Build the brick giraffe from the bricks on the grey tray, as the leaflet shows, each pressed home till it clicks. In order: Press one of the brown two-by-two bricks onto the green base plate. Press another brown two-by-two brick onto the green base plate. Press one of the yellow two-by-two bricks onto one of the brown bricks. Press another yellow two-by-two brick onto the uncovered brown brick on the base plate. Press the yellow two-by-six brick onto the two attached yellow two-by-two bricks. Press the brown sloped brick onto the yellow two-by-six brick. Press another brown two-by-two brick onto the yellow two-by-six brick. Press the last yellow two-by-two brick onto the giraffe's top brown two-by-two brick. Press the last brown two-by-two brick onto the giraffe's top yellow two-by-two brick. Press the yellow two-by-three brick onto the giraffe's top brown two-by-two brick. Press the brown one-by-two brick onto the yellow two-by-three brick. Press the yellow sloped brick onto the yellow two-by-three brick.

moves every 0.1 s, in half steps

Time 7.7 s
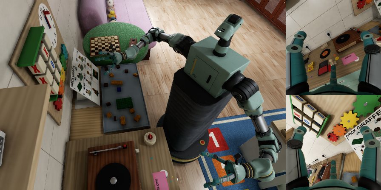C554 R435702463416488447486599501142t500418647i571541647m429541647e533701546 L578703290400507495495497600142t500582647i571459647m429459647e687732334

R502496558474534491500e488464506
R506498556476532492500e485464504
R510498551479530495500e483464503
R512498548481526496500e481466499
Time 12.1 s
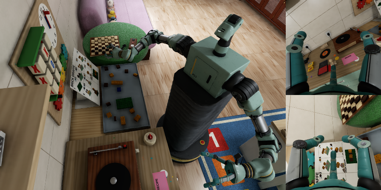C554 R437734528427536558511590457051t500464647i528516647m472516647e532706543 L578703290400507495495497600142t500582647i571459647m429459647e687732334

R545588533490534463500t500502500i501501500m499501500
R548596525489532460500t500501500
R552606520491530461500
R552614513493526463500
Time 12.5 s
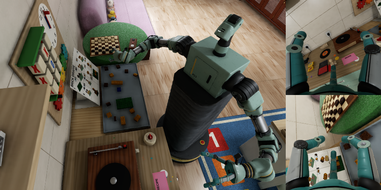C554 R444750533448553567520584450050t500466646i528517646m472517646e532715538 L578703290400507495495497600142t500582647i571459647m429459647e687732334

R549616511495520469500i501500500m499500500
R541610508498514476500
R533590506499510484500
R522566504
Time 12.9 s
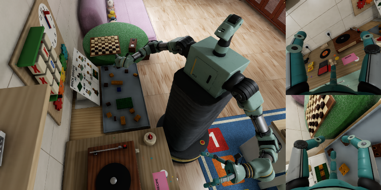C554 R451768534463561570527579446051t500466646i529517646m471517646e533723533 L578703290400507495495497600142t500582647i571459647m429459647e687732334

R516540502
hold
hold
hold
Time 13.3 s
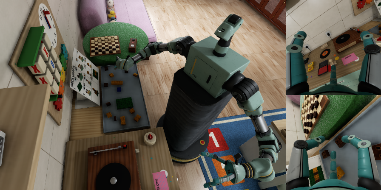C554 R452773535465561570528579445051t500466646i529517646m471517646e533724532 L578703290400507495495497600142t500582647i571459647m429459647e687732334

hold
R502510504
R501520508
R498532513
